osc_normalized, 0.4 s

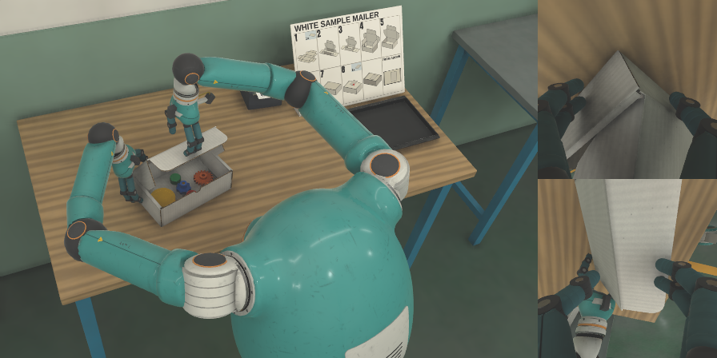R 506 16 1042, 7 5 -100, -100 -3 -7, 64, tips 0 -41 145, 12 40 147, -12 40 146. L 587 102 859, 0 -37 -93, 68 -68 28, 100, tips 0 59 146, 12 -58 146, -12 -58 146. Base. Camera -416 582 2123, 48 -46 -75, -61 -78 10

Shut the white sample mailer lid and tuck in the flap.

[0.008, 0.002, -0.002, -0.039, 0.016, -0.011, -0.03, 0.000, 0.000, 0.000, 0.000, 0.000, 0.000, 0.000, 0.000, 0.000, 0.000, 0.000, 0.000, 0.000, 0.000, 0.000, -0.59, 0.000, 0.000, 0.000, 0.000, 0.000, 0.000, 0.000, 0.000, 0.000, 0.000, 0.000, 0.000]
